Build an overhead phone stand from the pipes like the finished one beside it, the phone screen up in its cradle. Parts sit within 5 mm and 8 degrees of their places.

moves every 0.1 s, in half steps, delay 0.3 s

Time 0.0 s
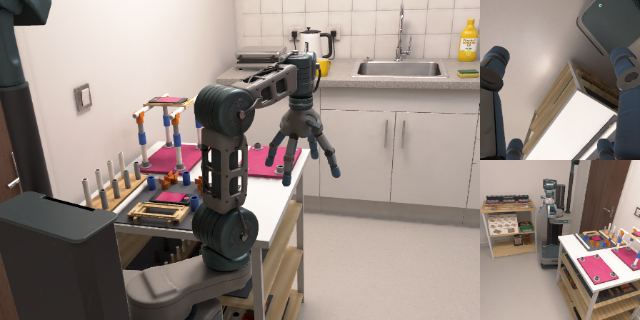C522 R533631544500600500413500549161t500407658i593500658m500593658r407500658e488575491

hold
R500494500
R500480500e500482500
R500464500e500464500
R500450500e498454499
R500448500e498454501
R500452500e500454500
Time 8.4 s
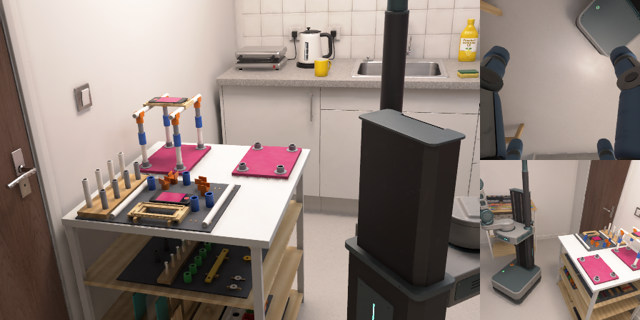C522 R744617526500600500454500589161t500407658i593500658m500593658r407500658e679560507

B521501559
B522502562
B523502566
B524502567
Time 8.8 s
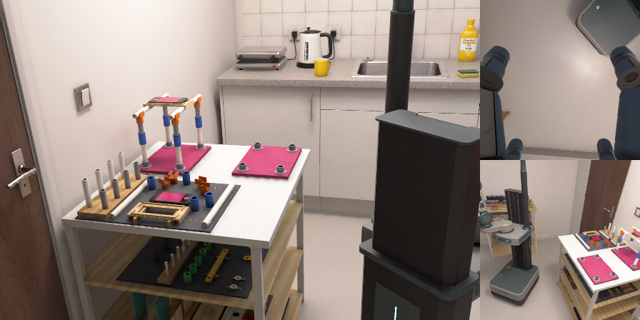C522 R746617552500600500439500580161t500407658i593500658m500593658r407500658e685560523

B525502568
B526502571
R498500501 B526502574
B527502576
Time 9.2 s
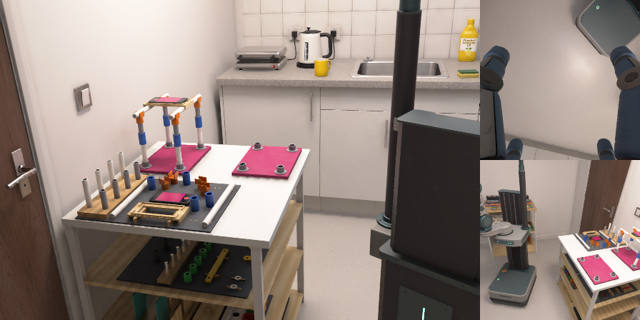C522 R742617583500600500424500565161t500407658i593500658m500593658r407500658e688560542

B528503578
B528503580
B528503580
B529503579
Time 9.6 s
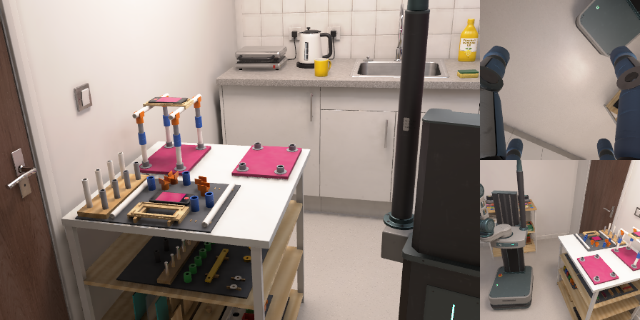C522 R729617617500600500411500545161t500407658i593500658m500593658r407500658e687560565

B530503581
B530503582
B529503583
B529503583
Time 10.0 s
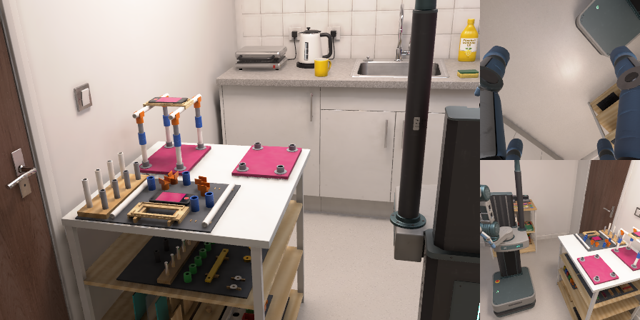C522 R707617649500600500402500521161t500407658i593500658m500593658r407500658e679560588

B529503583
B530503582
B529503582
B529503581
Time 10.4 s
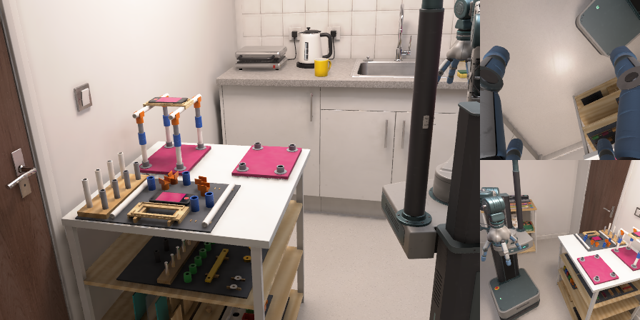C522 R677617675500600500400500495161t500407658i593500658m500593658r407500658e666560609

B528503580
B528503579
B528503577
B527503574
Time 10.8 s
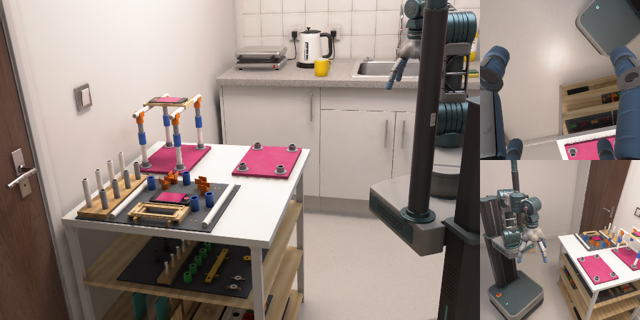C522 R641617692500600500405500469161t500407658i593500658m500593658r407500658e648560625

B526503572
B526503570
B525503567
B524503564
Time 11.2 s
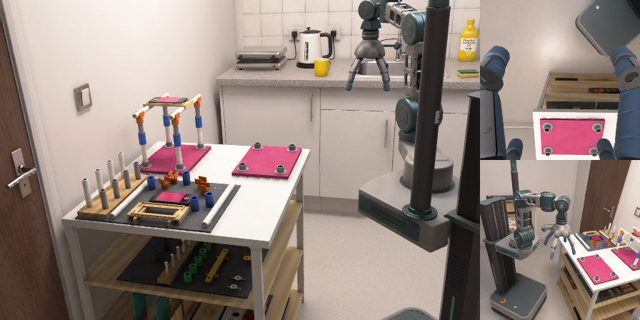C522 R604617699500600500416500446161t500407658i593500658m500593658r407500658e627560636

B523502560
B522502557
B521502555
R500500500 B520502554
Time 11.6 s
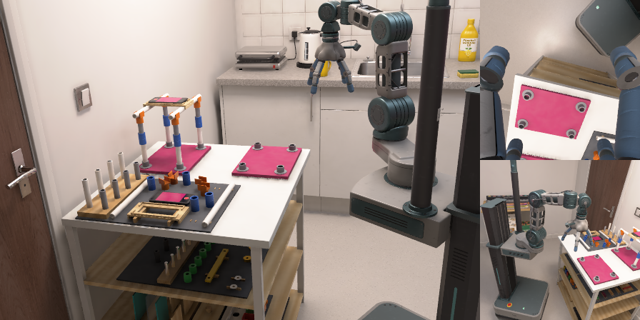C522 R569617697500600500431500428161t500407658i593500658m500593658r407500658e607560641

B519502550
R502500501 B517502547
B516502543
B515502540
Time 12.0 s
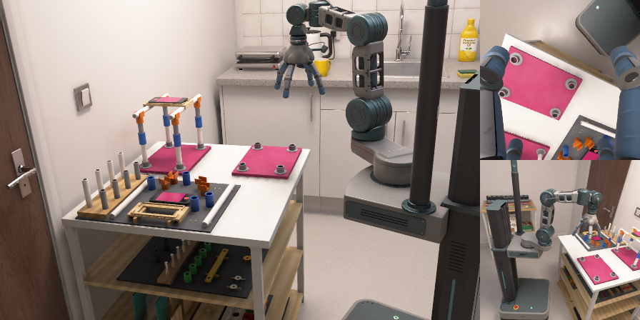C522 R542617690500600500445500416161t500407658i593500658m500593658r407500658e590560642

B514502536
B513501532
B511501529
B509501527
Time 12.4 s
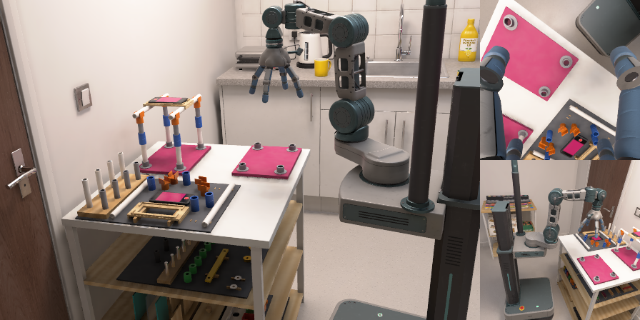C522 R521617681500600500458500409161t500407658i593500658m500593658r407500658e577560640

R502500501 B508501525
B507501521
R499500502 B506501517
R501500502 B504501513
